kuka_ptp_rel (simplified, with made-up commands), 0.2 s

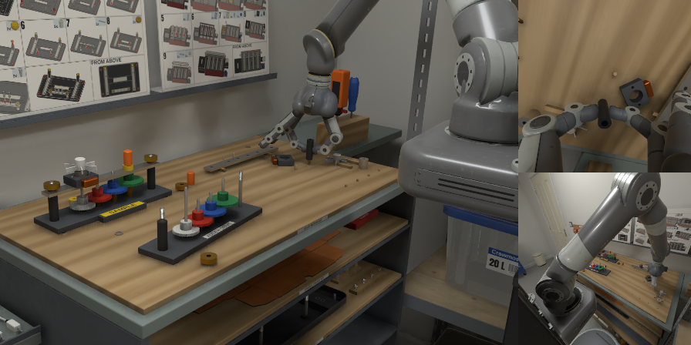R joints 48 42 24 103 -33 42 -38, 558 -261 929, 7 2 -100, 96 26 7, 13, tips 0 -21 158, 30 116 164, 0 15 161, -30 112 167. Torso joints 835. Base. Camera -183 1071 1375, 53 -79 -32, -82 -57 4

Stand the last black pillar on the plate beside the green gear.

PTP_REL {A1 -1.02, A2 -2.84, A3 0.62, A4 2.64, A5 0.74, A6 0.04, A7 1.61}
GRIP(0.0)
SET_ring({ring_x 0.0, ring_y -1.2, ring_z 0.7})
